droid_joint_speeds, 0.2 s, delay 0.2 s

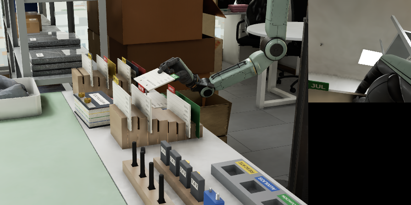R joints -9 -6 72 -26 60 51, 536 211 140, 65 75 -9, 32 -17 93, 0, tips 19 48 148, 22 65 150, 8 54 76, -13 52 68. Torso joints 710. Base. Camera 286 1945 583, 15 -94 -31, -99 -16 -1

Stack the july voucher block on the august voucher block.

[0.02, 0.19, -0.42, 0.05, 0.39, -0.14, 1.00, 0.000, 0.000, 0.000, 0.000, 0.000, 0.000, 0.000, 0.000, 0.000, 0.000, 0.000, 0.000, 0.000, 0.000, 0.000, 0.00]
